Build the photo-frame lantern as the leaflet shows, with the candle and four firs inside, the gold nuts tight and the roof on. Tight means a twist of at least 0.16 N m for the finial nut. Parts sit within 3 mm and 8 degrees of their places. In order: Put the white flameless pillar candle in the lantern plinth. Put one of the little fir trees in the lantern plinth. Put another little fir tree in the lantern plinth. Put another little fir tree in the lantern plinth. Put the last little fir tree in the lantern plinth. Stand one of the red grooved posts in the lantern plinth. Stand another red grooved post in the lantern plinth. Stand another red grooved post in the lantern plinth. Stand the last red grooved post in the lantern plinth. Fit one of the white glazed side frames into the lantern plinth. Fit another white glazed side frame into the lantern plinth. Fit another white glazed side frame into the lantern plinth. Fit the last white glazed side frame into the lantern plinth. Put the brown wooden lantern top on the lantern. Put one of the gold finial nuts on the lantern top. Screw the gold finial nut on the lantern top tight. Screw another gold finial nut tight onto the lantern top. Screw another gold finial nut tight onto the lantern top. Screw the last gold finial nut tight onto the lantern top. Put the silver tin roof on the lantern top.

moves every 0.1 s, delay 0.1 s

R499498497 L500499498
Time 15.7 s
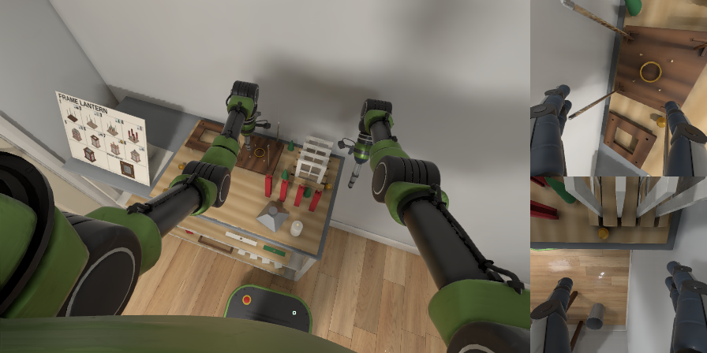C560 R584697372500600500524500597126t500425646i512574647m488574647e573611309 L489693414511588546479548415126t500575645i512426647m488426647e465630319 E514560

R499495496e501493503 L500496499
R499488497e501486502 L500489499e501487503
R500479496e500482500 L500479499e501479503
R500470496e500475501 L500471498e501473503
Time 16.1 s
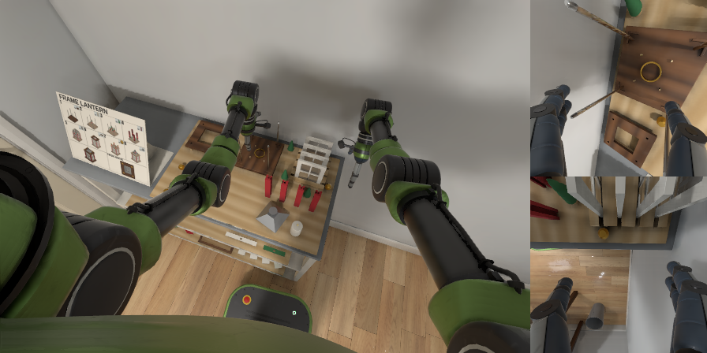C560 R584697372500600500524500597126t500425646i512574647m488574647e573611309 L489693414511588546479548415126t500575645i512426647m488426647e465631319 E514560

R500466495e501469502 L499467498e501469503
R499468496e500467502 L499469498e501467503
R499475496e501465505 L499476498e501470504
R499485497e501474505
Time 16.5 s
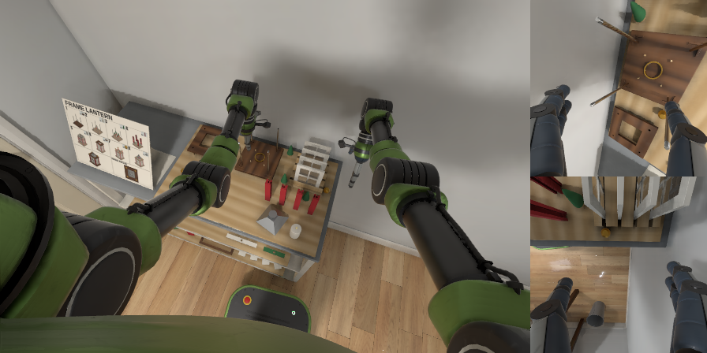C560 R584696372500600499524501597126t500425646i512574647m488574647e573613309 L489692414511588546479548415126t500575645i512426647m488426647e465632319 E514560

Re501483505
hold
hold
L500498499
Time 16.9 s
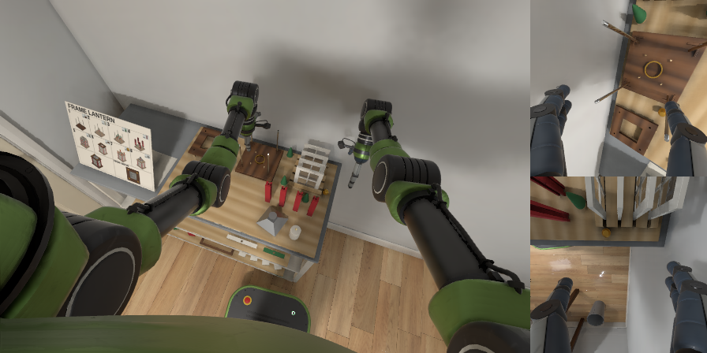C560 R584697372500600499524501597126t500425646i512574647m488574647e573610310 L489693414511588546479548415126t500575645i512426647m488426647e465630319 E514560

hold
L500498498
L497490497503491500500
R500498497501500500500 L492480495506478500500
R502501498503500499500 L489468498508466499500
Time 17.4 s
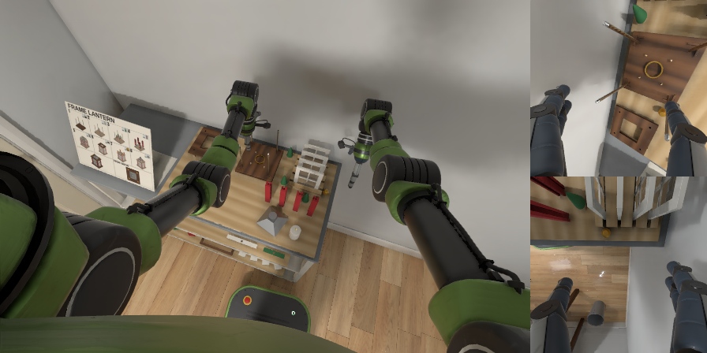C560 R584697373500600500524500597126t500425646i512574647m488574647e573610310 L488692414511588547480548415126t500575645i512426647m488426647e465631319 E514560

R504503498505500499500 L488460503510457498500
R507507498507500498500 L490455507510453497500
R509509498509500498500 L492454508509451495500
R511512497510501498500 L495455507507451494500
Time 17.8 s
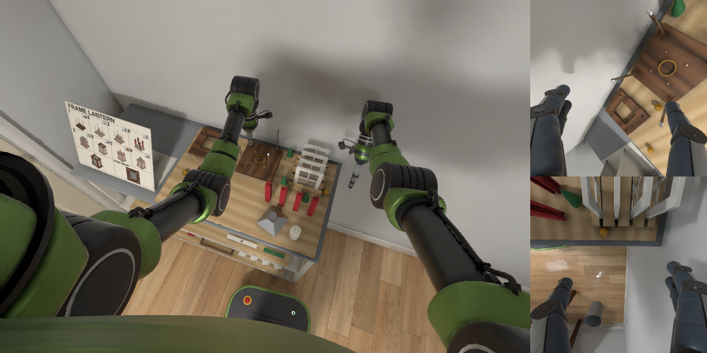C560 R585698373501600504524496597126t500425646i512574647m488574647e573615307 L485682415491583556516556419126t500575645i512426647m488426647e465634315 E514560

R512513494511501498500 L497456504506450492500
R515515487512502497500 L501457500505450490500
R518519479513503497500 L504458497504451489500
R522523465514504496500 L508459493502451487500
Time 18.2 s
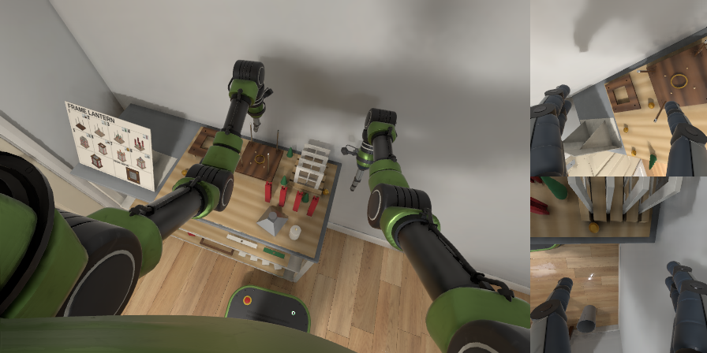C560 R589702372503599515524485596126t500425646i512574647m488574647e573625298 L483668417468580550558558443126t500575645i512426647m488426647e467631317 E514560

R524525451514505496500 L512460490501452486500
R522525440513506495500 L518460488499452484500
R520523433511507496500 L522462486498453483500
R516521429509508496500 L520470488497463486500
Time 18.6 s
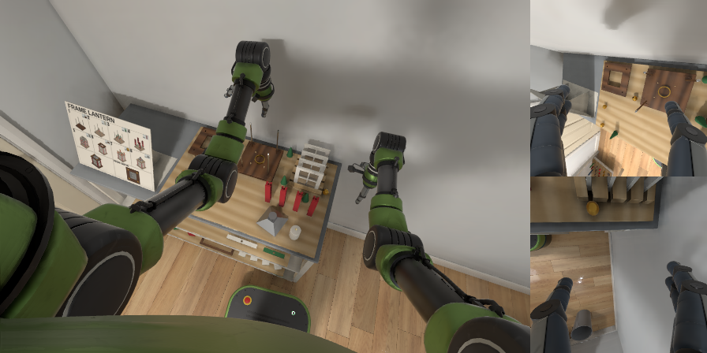C560 R596710360508595529528470591126t500425646i512574647m488574647e572642277 L486656415458585531586549483126t500575645i512426647m488426647e470627321 E514560

R512518427507508497500 L513481492498477491500
R507515426506508497500
R504513426504508498500
R500510425503508498500 L499499499500499499500
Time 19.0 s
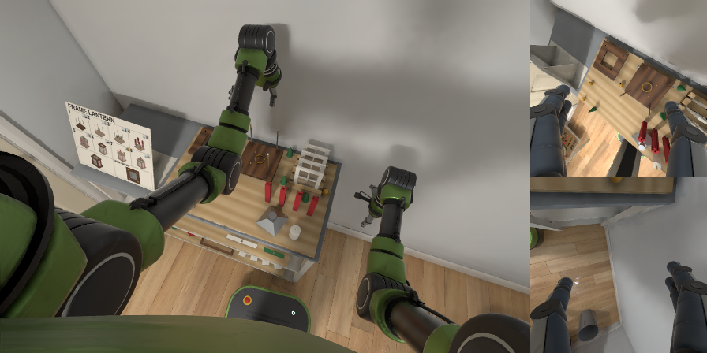C560 R601716339514592536534461586126t500425646i512574647m488574647e566652253 L491648412461591516592538511126t500575645i512426647m488426647e472623325 E514560

R497508425502509498500
R494506425502509499500
R491504425501509499500
R488502425500509500500
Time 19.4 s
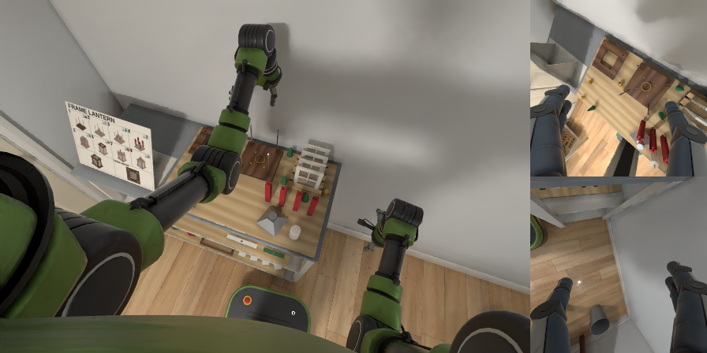C560 R601719316519591538541458581126t500425646i512574647m488574647e558655232 L491648412462591515592537512126t500575645i512426647m488426647e472623325 E514560

R485500427500509500500
R487498443500508500500
R491498464
hold
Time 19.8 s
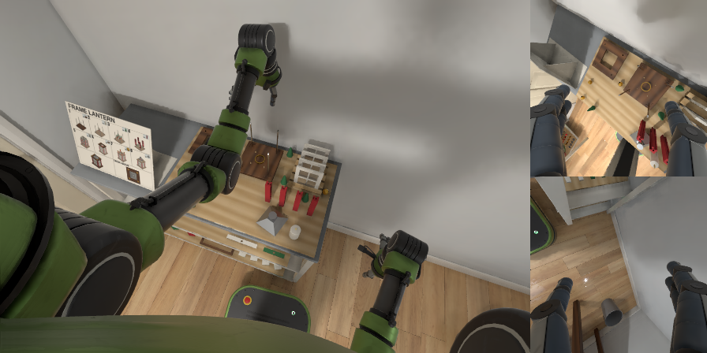C560 R597720293522591536549458576126t500425646i512574647m488574647e546653214 L491648413462591515592537512126t500575645i512426647m488426647e472623325 E514560

hold
hold
hold
hold
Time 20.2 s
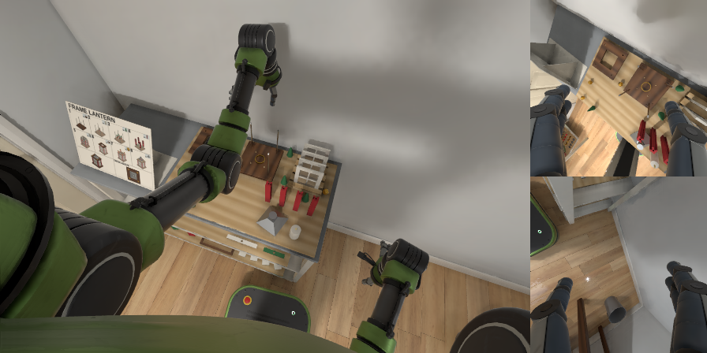C560 R597720289524591535550457575126t500425646i512574647m488574647e544652212 L491648413462591515592537512126t500575645i512426647m488426647e472623325 E514560

hold
R499499498 L498498497
R499499498 L498498496
R499499498
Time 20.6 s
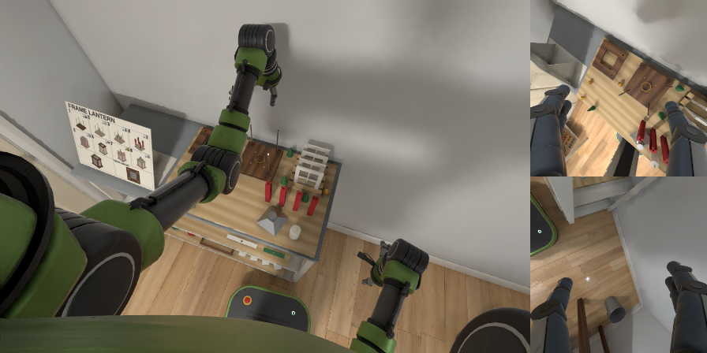C560 R596720289524591535550458575126t500425646i512574647m488574647e544652212 L491648413462591516592537512126t500575645i512426647m488426647e472623325 E514560

hold
hold
hold
B500500495
B499501486
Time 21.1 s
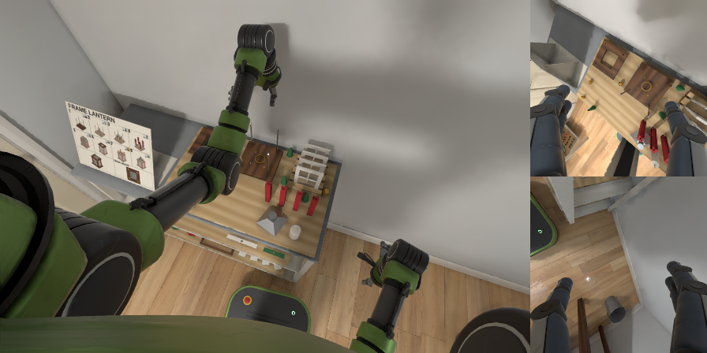C560 R596720289524591535550458575126t500425646i512574647m488574647e544652211 L491648412462591515592537512126t500575645i512426647m488426647e472624325 E514560

B497502474
B496502463
B495502452
B495503443
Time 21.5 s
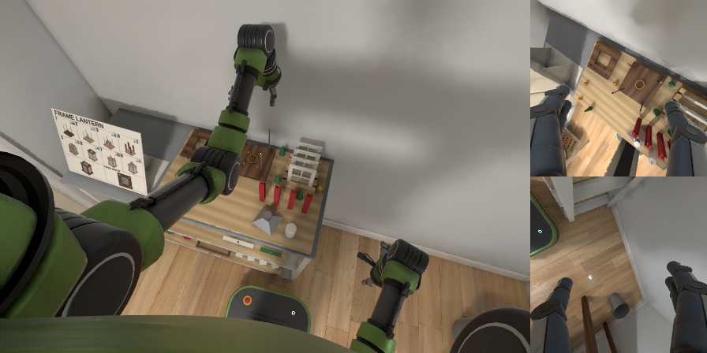C560 R596719289524591535550458575126t500425646i512574647m488574647e544652211 L491648412462591515592537512126t500575645i512426647m488426647e472624324 E514560

B494504434
R500500499 B493504428
B492504422
B492505419
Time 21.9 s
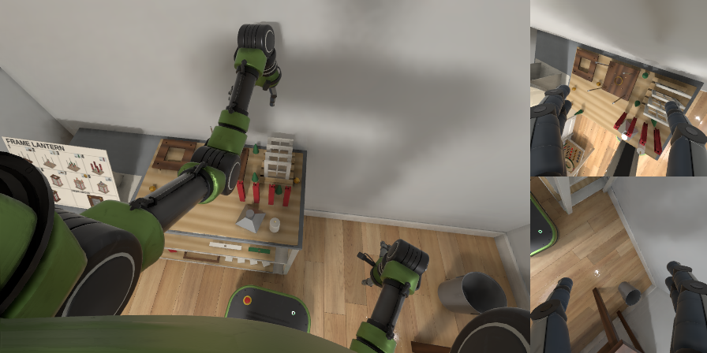C560 R596720289523591535550458575126t500425646i512574647m488574647e544652211 L491648412462591515592537512126t500575645i512426647m488426647e472624325 E514560

B492505416
B492505416
L499499499 B492505417
B493505420
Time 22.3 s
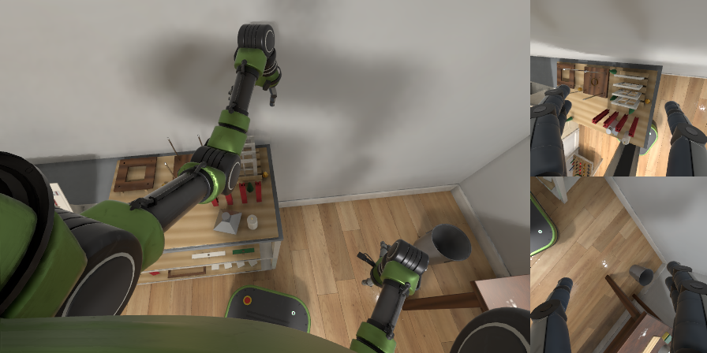C560 R596720289523591535550458575126t500425646i512574647m488574647e544652211 L491648412462591515592537512126t500575645i512426647m488426647e472624325 E514560

B493505425
B493504431
B494503439
B495503447
